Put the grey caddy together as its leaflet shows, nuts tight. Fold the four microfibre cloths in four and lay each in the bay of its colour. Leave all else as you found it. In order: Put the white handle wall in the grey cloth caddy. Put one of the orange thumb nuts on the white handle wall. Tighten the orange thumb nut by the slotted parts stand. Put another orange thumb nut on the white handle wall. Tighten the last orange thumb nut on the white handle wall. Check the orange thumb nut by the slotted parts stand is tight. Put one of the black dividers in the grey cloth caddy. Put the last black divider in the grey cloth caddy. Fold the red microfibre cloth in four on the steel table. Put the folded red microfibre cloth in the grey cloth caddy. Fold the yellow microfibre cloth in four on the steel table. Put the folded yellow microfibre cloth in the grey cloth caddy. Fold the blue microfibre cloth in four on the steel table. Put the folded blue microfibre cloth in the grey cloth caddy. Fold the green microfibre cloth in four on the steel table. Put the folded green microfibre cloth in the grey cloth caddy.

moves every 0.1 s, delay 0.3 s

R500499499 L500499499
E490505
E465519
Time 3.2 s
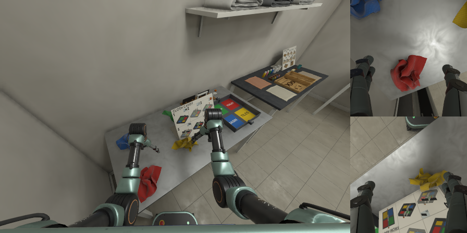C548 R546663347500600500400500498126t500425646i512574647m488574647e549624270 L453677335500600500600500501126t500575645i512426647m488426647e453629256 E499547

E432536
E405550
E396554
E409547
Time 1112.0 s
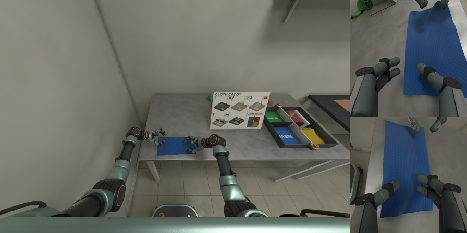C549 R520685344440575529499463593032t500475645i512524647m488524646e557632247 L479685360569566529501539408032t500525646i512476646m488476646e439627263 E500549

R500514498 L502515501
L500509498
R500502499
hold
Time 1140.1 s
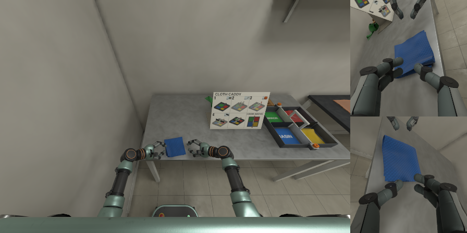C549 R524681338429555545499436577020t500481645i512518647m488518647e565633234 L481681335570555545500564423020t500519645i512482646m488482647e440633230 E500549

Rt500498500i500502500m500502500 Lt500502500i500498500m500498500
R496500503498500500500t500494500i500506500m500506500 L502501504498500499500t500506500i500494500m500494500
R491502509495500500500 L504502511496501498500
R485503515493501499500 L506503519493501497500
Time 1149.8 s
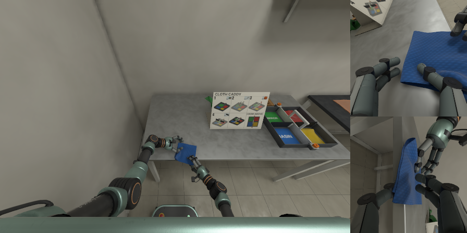C549 R524696322446526580500405531023t500479645i512520646m488520647e557631214 L510693350580556523501537407032t500525645i512476646m488476647e454625266 E500549

R500500500t500515494i500490496m500489496
Rt500512496i500492497m500492497 Lt500505501
Rt500509497i500494498m500493498
hold
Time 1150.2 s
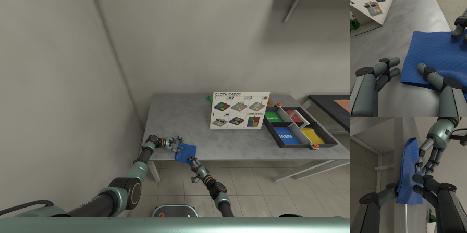C549 R525697322446526580500405531006t500488642i512512644m488511645e557631214 L510693350580556523501537407032t500525645i512476646m488476647e454625266 E500549

Ri500493498m500492497
Rt500513494i500489496m500489495 Lt500504501
Rt500514494m500488495
hold
Ri500489496
Rt500514493
Rt500515493m500487495
R499499502
Ri500488495 L498499498
L493488496
L485477493500500499500t500503501
L474470489t500499500
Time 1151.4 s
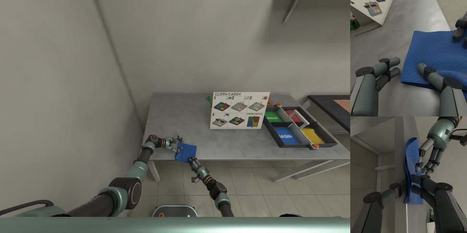C549 R525697322446526580500405531002t500491643i512510645m488510645e557631214 L510693350580556523501537407032t500526645i512476646m488476647e454625266 E500549

L464470485499501499500t500497499
L459471483498501498500
L457471482t500498499
L457472482499501498500
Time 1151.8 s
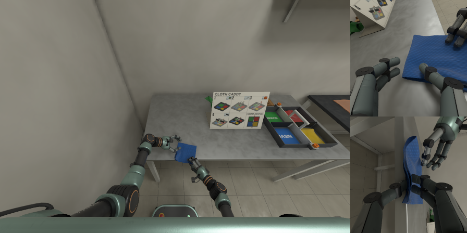C549 R524697322446526580500405531002t500491643i512510645m488510645e557631214 L503684347580556523501537407035t500528646i512476646m488476647e450629256 E500549

L460473483499501498500t500499500
L466477486499501498500
L475483489
L487491494499501499500
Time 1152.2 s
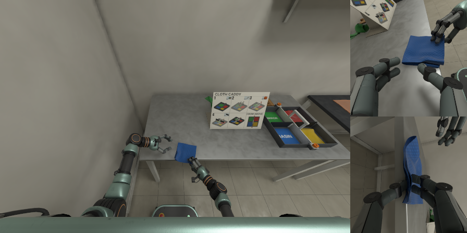C549 R525697322446526580500405531002t500491643i512510645m488510645e557631214 L486673340581555521501536407033t500526645i512476646m488476647e437632247 E500549

L496497498
L500499500
hold
hold
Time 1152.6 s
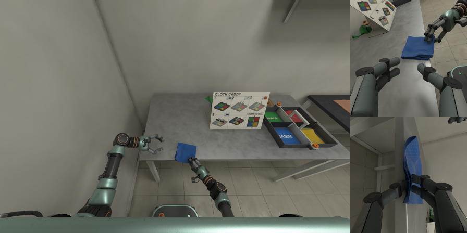C549 R525697322446526580499405531002t500491643i512510645m488510645e557631214 L477667336582554520500534406032t500525645i512476646m488476647e430632245 E500549

R498492505497500501500
R497482509493500501500
R497474513490500500500
R498470515488500500500t500514493i500488495
